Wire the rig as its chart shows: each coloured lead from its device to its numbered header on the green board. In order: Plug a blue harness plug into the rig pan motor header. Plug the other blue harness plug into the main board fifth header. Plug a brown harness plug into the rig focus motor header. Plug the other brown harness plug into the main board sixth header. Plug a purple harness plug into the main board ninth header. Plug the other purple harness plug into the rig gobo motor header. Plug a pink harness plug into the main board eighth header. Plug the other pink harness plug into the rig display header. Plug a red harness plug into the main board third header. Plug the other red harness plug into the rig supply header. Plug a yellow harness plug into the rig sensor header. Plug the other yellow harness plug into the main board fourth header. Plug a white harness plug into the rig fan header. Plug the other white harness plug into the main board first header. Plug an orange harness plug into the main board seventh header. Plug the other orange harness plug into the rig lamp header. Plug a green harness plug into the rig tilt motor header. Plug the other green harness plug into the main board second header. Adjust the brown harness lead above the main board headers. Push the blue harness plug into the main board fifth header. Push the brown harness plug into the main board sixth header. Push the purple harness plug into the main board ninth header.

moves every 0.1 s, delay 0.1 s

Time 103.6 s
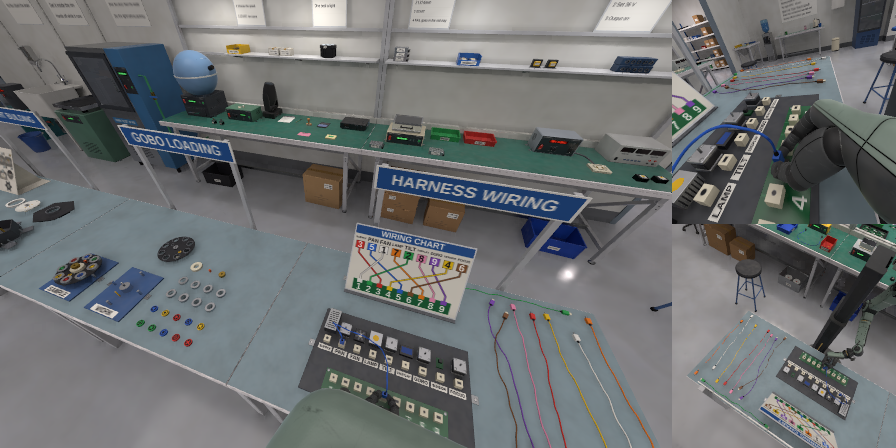C541 R540721294527569568592502462001t521542648i521570650m508554575r487552567e484654184 E432542

R501511501
R501510502499501501500
R501508502
R501505502
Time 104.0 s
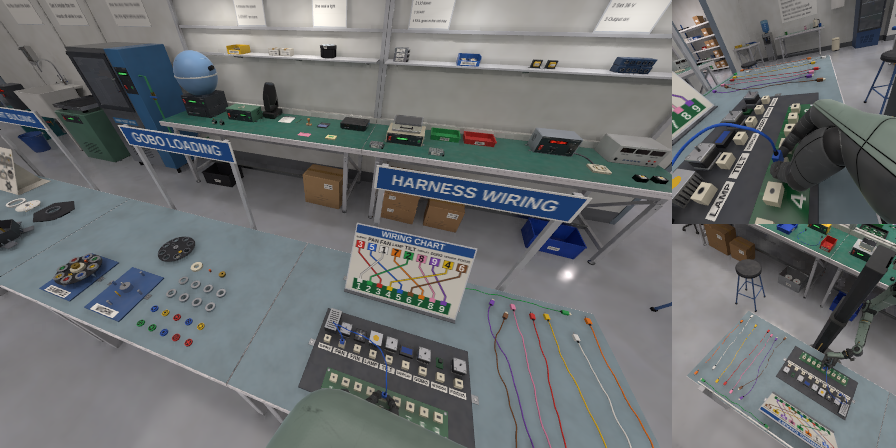C541 R541722294527568568592502461002t522541648i522569649m508554575r487552567e485655185 E432542

R500503501
R500500501
hold
hold
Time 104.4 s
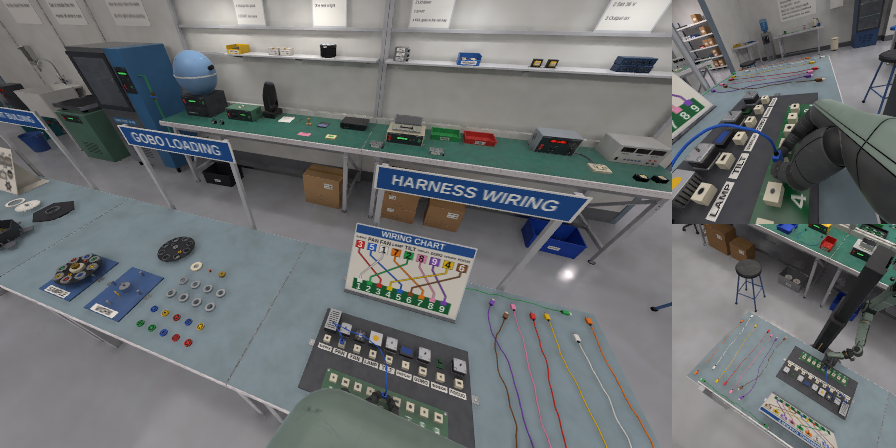C541 R540721293527569567592502461002t521541648i522570650m508554575r487552567e485654184 E432542

E498500
E482500
E458500
E438500
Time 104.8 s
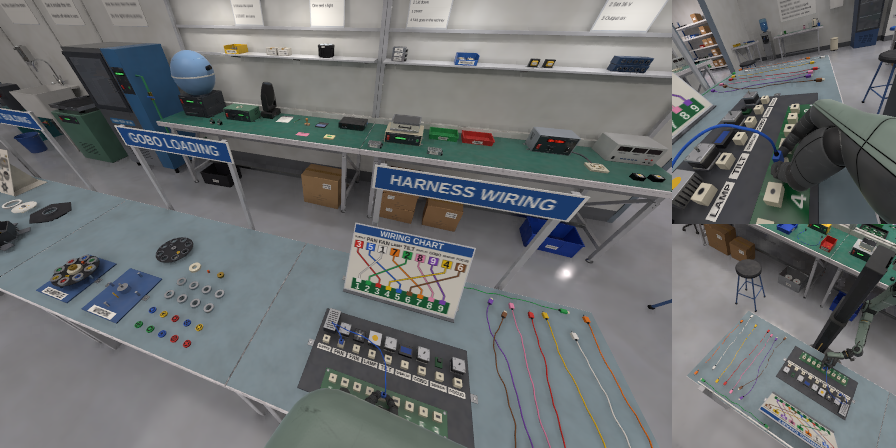C541 R539721294526569568593502463002t521541648i522570650m508554575r487552567e485654184 E430542

E438500
E458500
R500501501
hold
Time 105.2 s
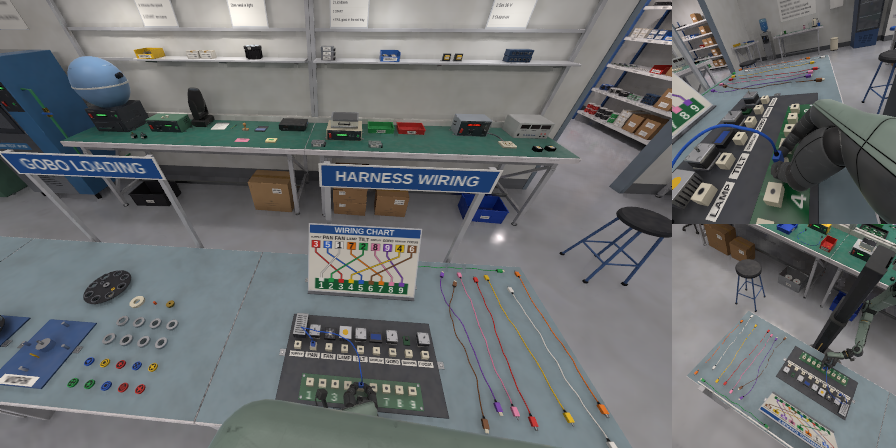C541 R522721301509569572599502486002t521541648i522570650m508554575r487552567e496654181 E417542

hold
Rt503527489
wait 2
Rt502519494i503481493
Rt501506498i501494498
Rt500499500i500501500
hold
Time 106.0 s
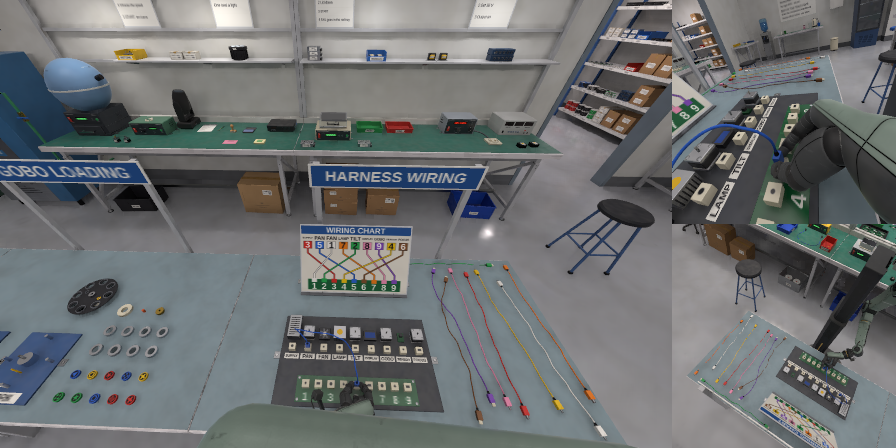C541 R520721301507569572599502489003t521540648i522571650m508554575r487552567e497654181 E415542

Rt500499500
Ri500501500
Rt500497500i500503500
Rt500496500i499504500
hold
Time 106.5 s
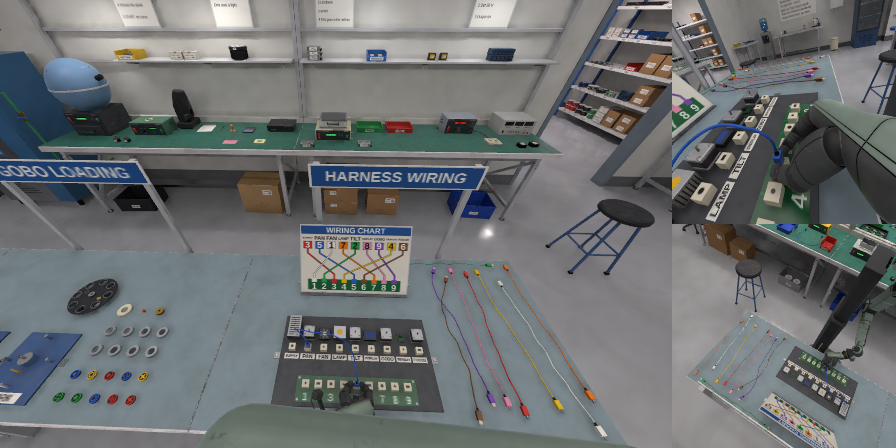C541 R520722301507569572599502489007t521537648i522574650m508554575r487552567e497655181 E415542

Rm500499506r500498505
Rt499500500i500501500m500499505r500499506
Rt499500500i500501500m500499509r500499506
R500497498r500499506
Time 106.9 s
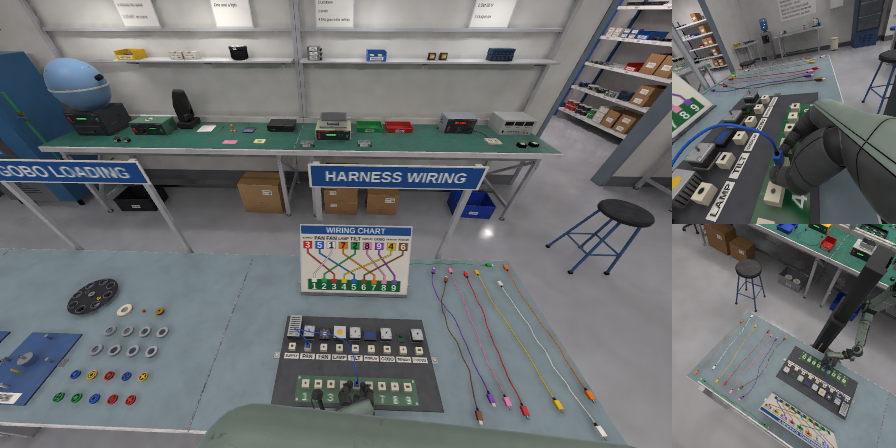C541 R520722301507569572599502489011t520535648i521577650m508553580r487550572e497655181 E415542

R500488491m499501505r500499505
R499477483m499500503r500499505
R498462477m500500503
R498452481499499500500
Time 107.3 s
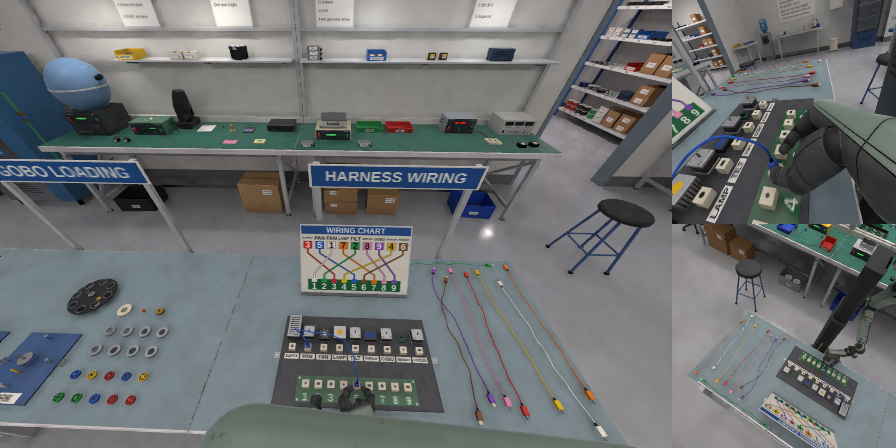C541 R520714296507569572599502489011t520535648i521577650m508552587r487549579e500652176 E415542

R499454502497497500500m500500502
R499460524494495500500
R499465535493492498500
R500470538494489497500
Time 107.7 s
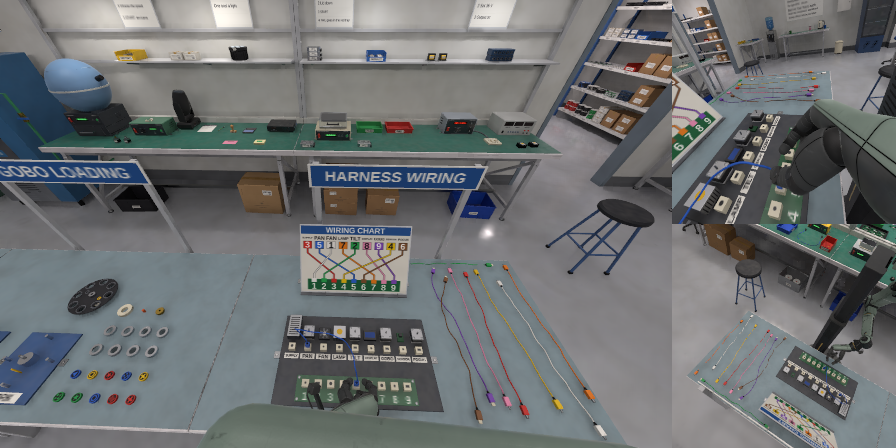C541 R519695299503574567600502494011t520535648i521577650m508552589r487549580e498650173 E415542

R501472538495487496500
R501473538495484494500
R500473538495482492500
R500472539496480491500
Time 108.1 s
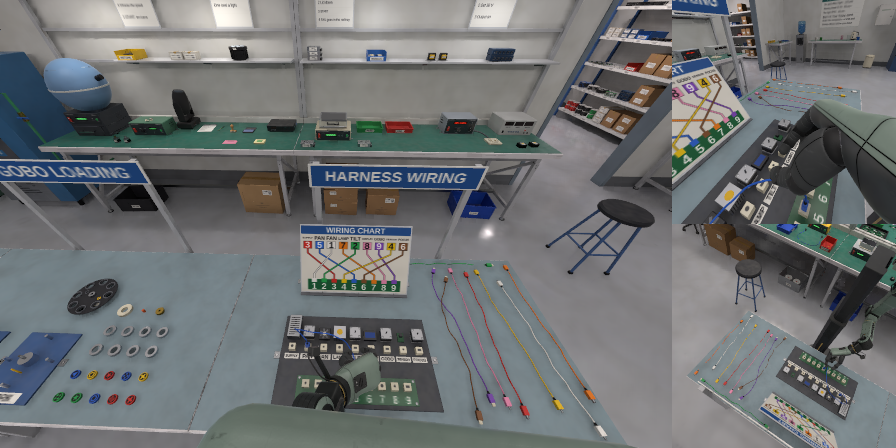C541 R519683316495580560599494516011t520535648i521577650m508552589r487549580e489657187 E415542

R500472540496478488500
R500472540497477486500
R499472539497477485500
R499473538498477483500
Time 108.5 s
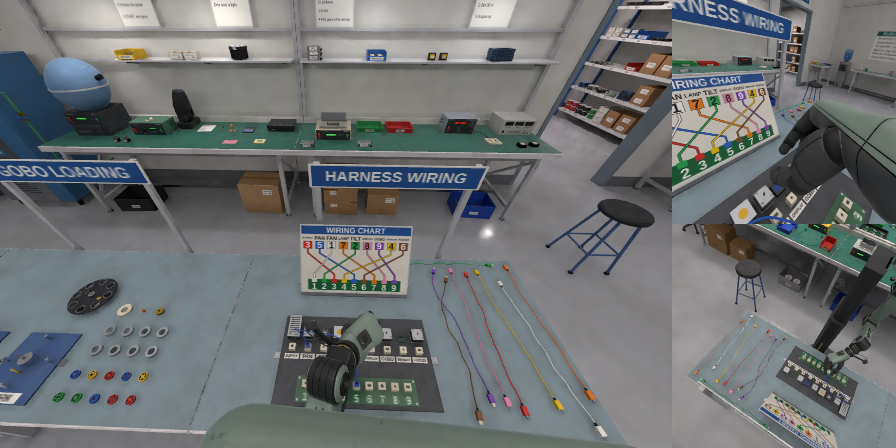C541 R519671333491585552585479548011t520535648i521577650m508552589r487549580e486663205 E415542

R498474538499476482500
R498474539499476480500
R498475537499477480500
R498481528500482484500
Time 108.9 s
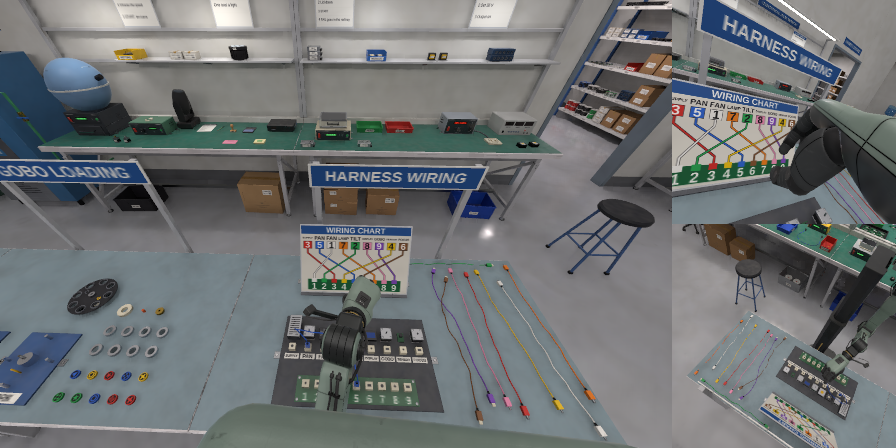C541 R518659350499588548554460575011t520535648i521577650m508552589r487549580e489666224 E415542

R499487517501488489500
R499494507501494495500
hold
hold
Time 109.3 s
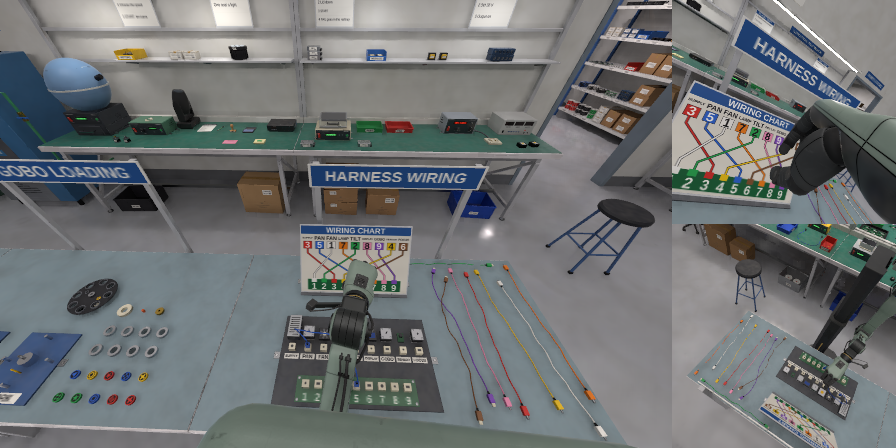C541 R518654357503588548535454581011t520535648i521577650m508552589r487549580e492666234 E415542

R500501500500500500500
hold
B497500498
B489500493
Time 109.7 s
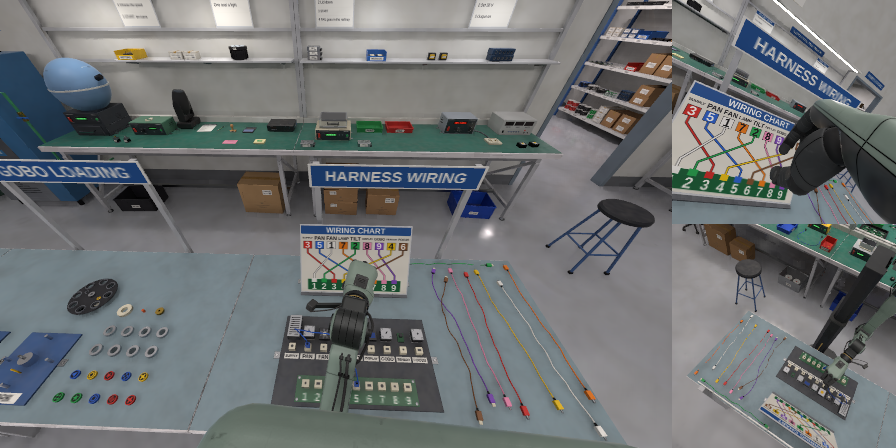C541 R518654357504588548535454582011t520535648i521577650m508552589r487549580e492666234 E415542

B478500487
B467501481
B459501475
B452501472
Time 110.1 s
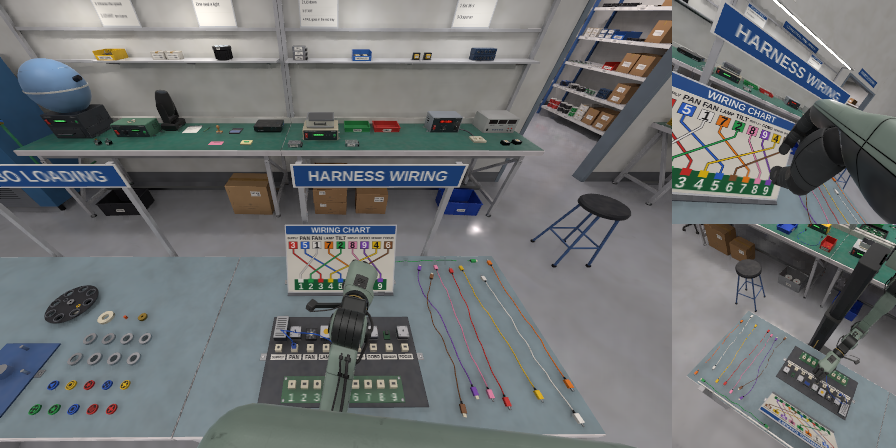C541 R518654357504588548535454581011t520535648i521577650m508552589r487549580e490666234 E415542

B446501469
B443502466
B443502465
B445502468
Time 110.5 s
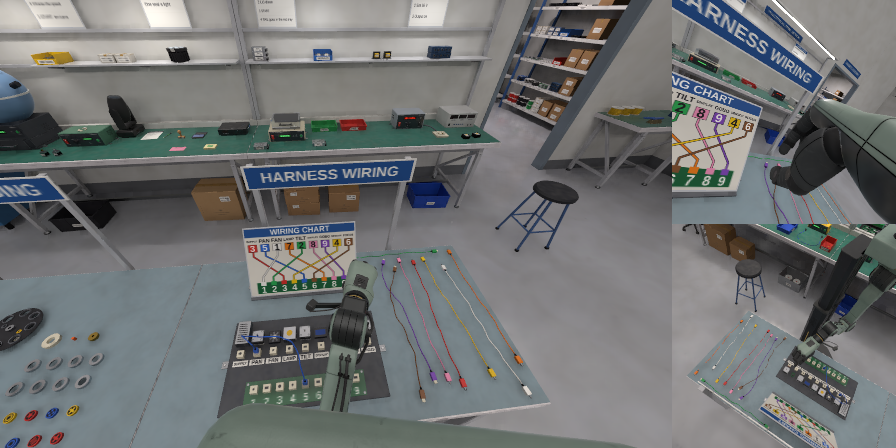C541 R518654357504588548535454581011t520535648i521577650m508552589r487549580e489666234 E415542

B448502470
B454501474
B462501479
B472501483
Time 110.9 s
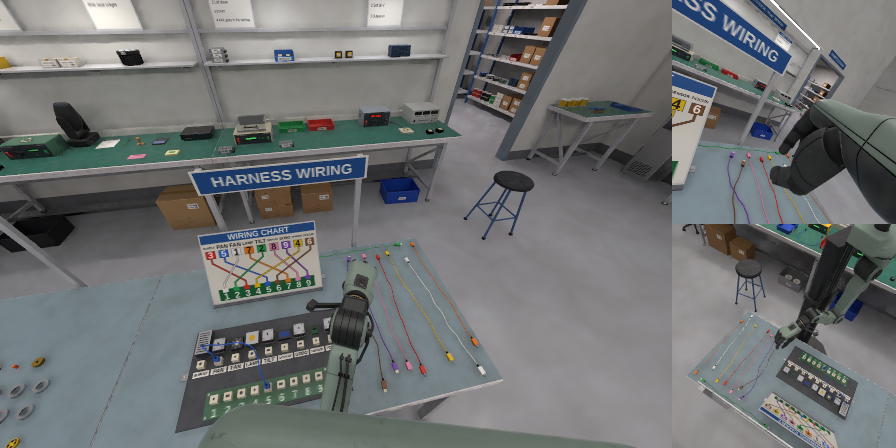C541 R518654357503588548536454582011t520535648i521577650m508552589r487549580e489666234 E415542

B482500490
B493500497
hold
hold
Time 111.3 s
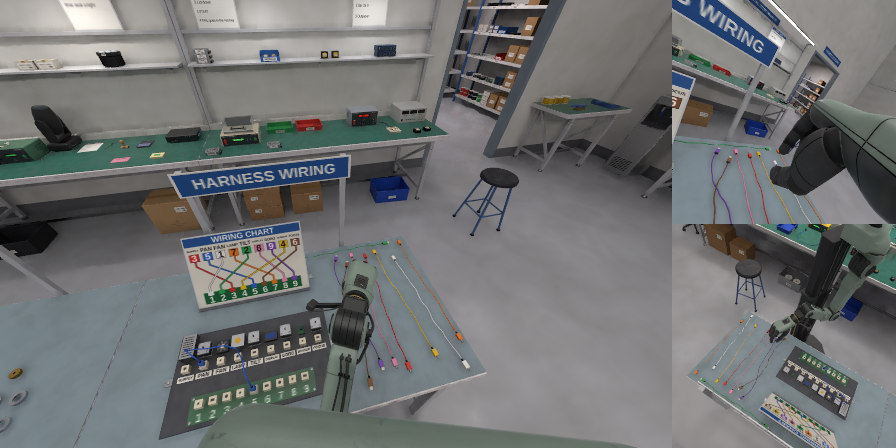C541 R518654357503588548536454582011t520535648i521577650m508552589r487549580e491666234 E415542

hold
hold
hold
hold
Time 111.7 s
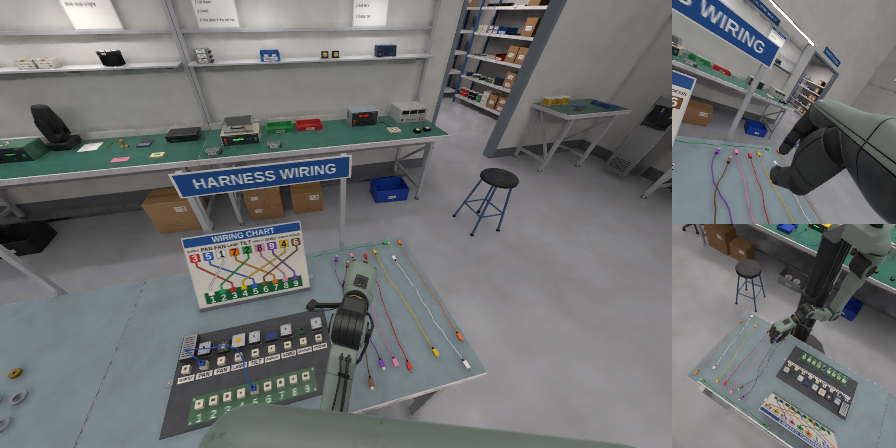C541 R518654357503588548536454581011t520535648i521577650m508552589r487549580e491666234 E415542

hold
hold
R500503500e500503500
R501509500e500509500
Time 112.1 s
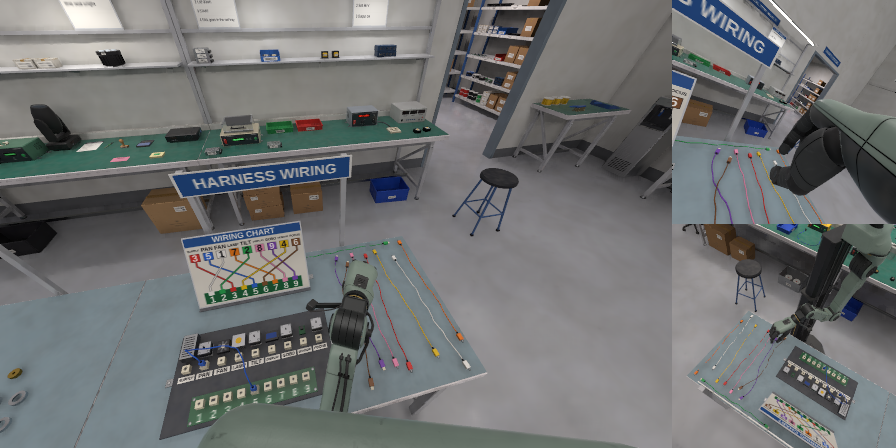C541 R518654357504588548535454581011t520535648i521577650m508552589r487549580e492666234 E415542

R500515500e500516500
R500520500e500520500
R500524500e499521498
R500525500e499520497
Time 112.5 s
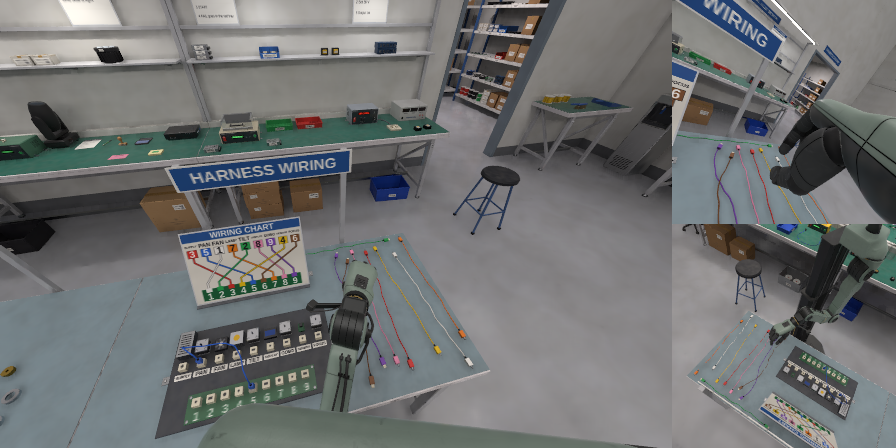C541 R518655357503588548535454581011t520535648i521577650m508552589r487549580e492665234 E415542

R500523500e499520498
R500520500e500520500
R500519500e500520500
R500518500e500520501
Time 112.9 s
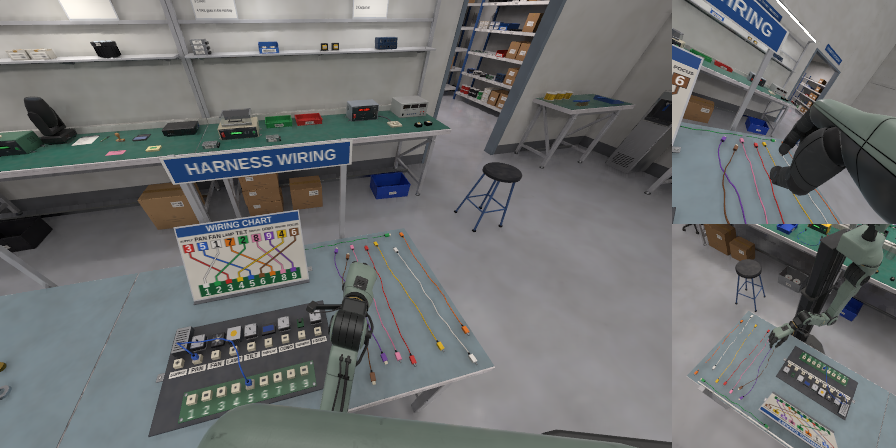C541 R518656357503588548535454581011t520535648i521577650m508552589r487549580e491665233 E415542

R500519500e500520501
R500519500e500520500
R500519500e500520500
R500520500e500520500
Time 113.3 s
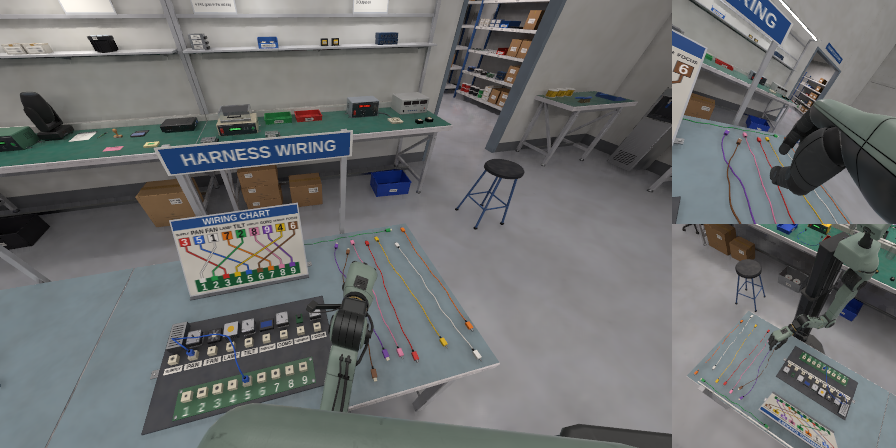C541 R518656357503588548535454581011t520535648i521577650m508552589r487549580e491665233 E415542

R500520500e500520500
R500520499e500520500
R500520499e500520500
R500518500e500520502
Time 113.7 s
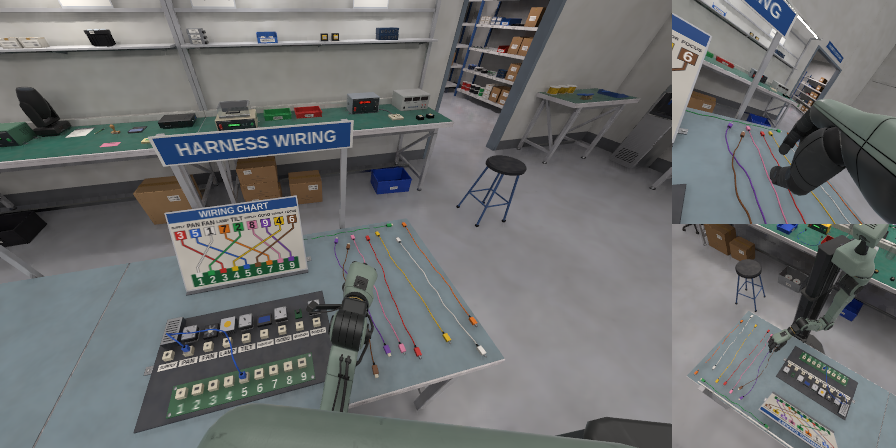C541 R518656357503588548535454581011t520535648i521577650m508552589r487549580e491665233 E415542

R500512500e501519505
R500505500e501511504
hold
hold
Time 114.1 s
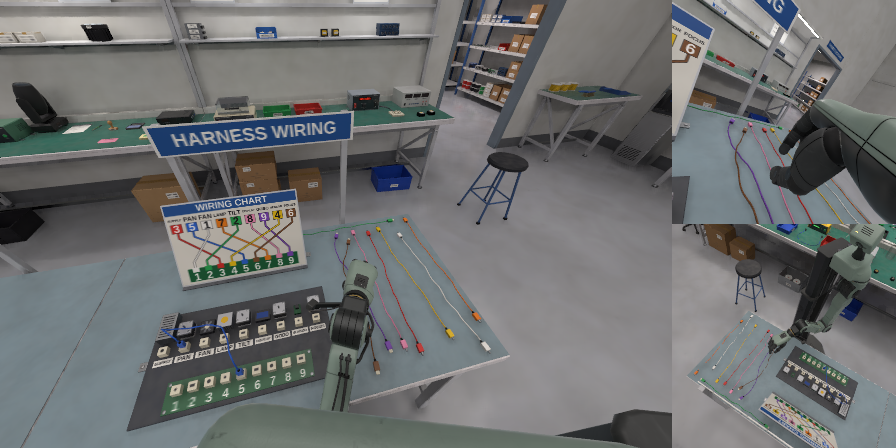C541 R518653357504588548535454581011t520535648i521577650m508552589r487549580e492666234 E415542

hold
hold
R499501509499495495500
R498501519498488489500
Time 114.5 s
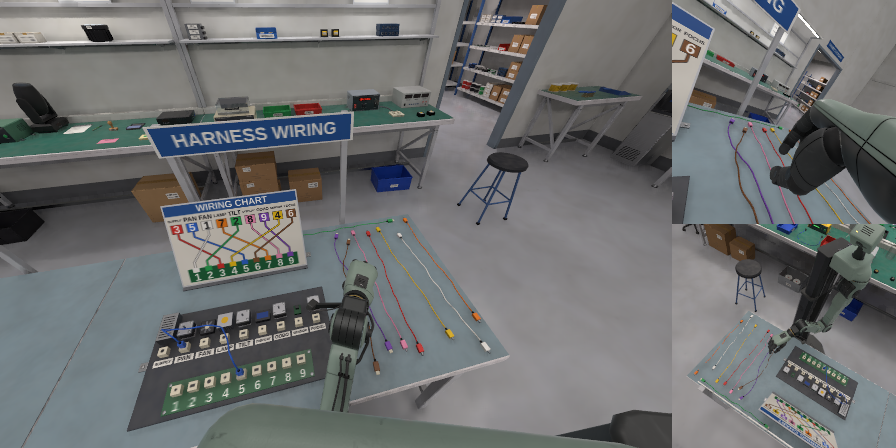C541 R518654357504588548534454582011t520535648i521577650m508552589r487549580e492666234 E415542

R498501529497482484500
R498501535497478480500
R498500538499476478500
R497500538500475477500
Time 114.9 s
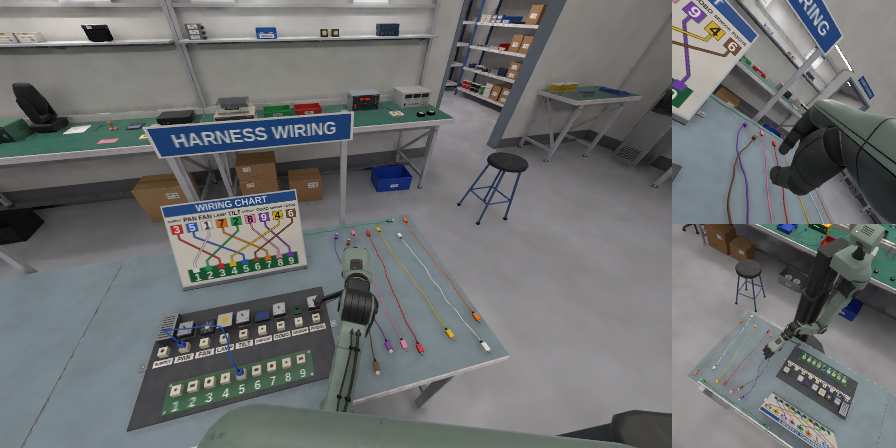C541 R518654370514588546497454589011t520535648i521577650m508552589r487549580e495665245 E415542

R497501537501475478500
R498501537502476479500
R499501537504477479500
R498501537505477480500
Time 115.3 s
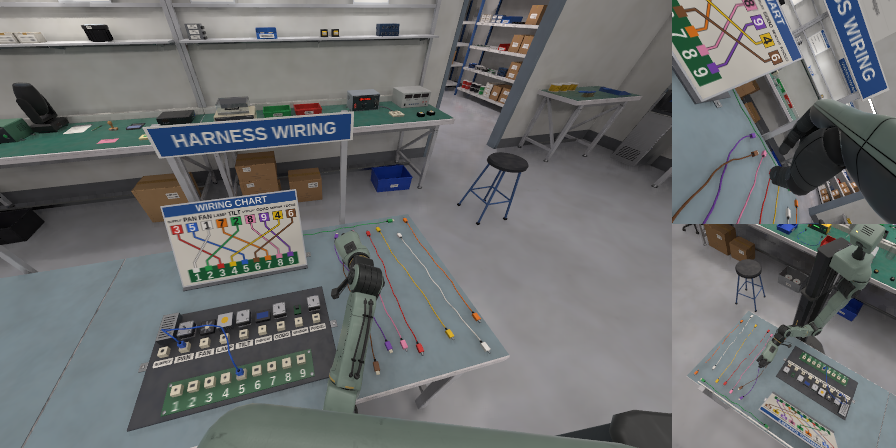C541 R517654388525580555450462578011t520535648i521577650m508552589r487549580e500660261 E415542

R498503536506477481500
R499506536506478482500
R500509536506478483500
R501514534505480486500
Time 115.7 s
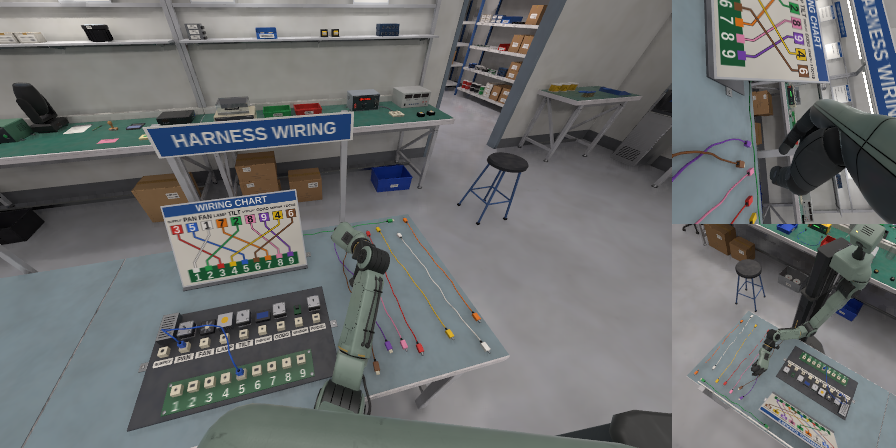C541 R517656405525568569418477553011t520535648i521577650m508552589r487549580e505654274 E415542

R501519531504482489500
R500522529504484490500
R500525525503487493500
R500528520502489495500
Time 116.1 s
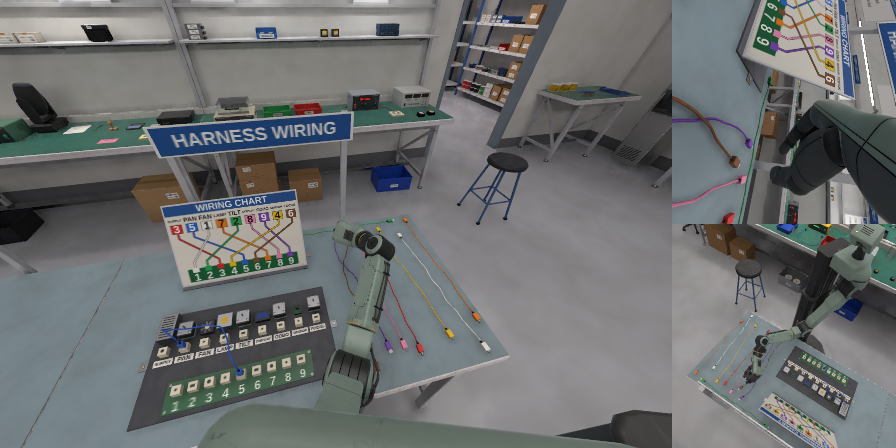C541 R516666420516559579404490526011t520535648i521577650m508552589r487549580e511643289 E415542

R500527512501493497500
R500524504
R500516500
R500506499
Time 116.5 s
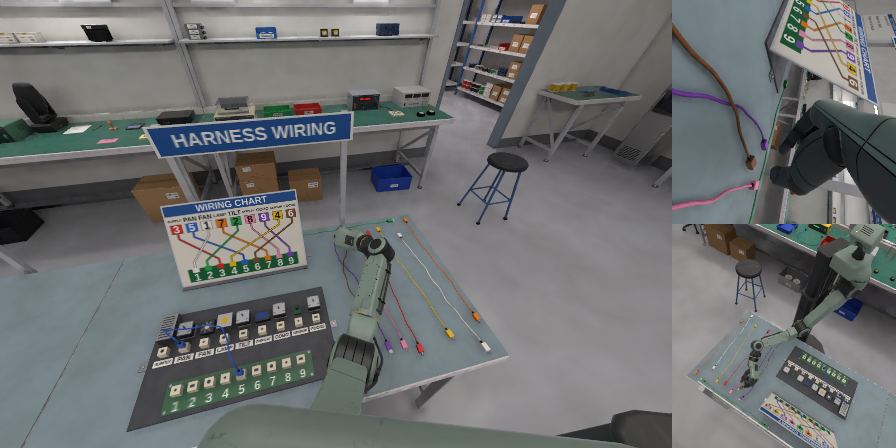C541 R516676424513558581402493520011t520535648i521577650m508552589r487549580e512640293 E415542

hold
hold
R502508507501500499500
R503516513503499499500
